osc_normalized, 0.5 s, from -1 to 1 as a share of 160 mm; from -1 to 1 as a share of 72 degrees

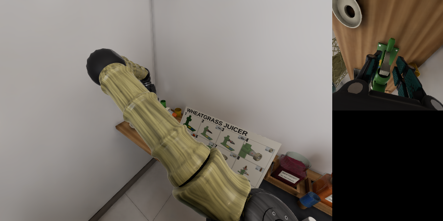R 794 -493 143, -36 -8 -93, 20 -98 0, 40. Base. Head -39 34. Camera 119 -56 637, 64 -52 -56, -63 -78 0

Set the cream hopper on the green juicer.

[0.115, 0.191, 0.168, 0.027, -0.050, 0.073, -0.43, 0.000, 0.000, 0.000, 0.000, 0.000]
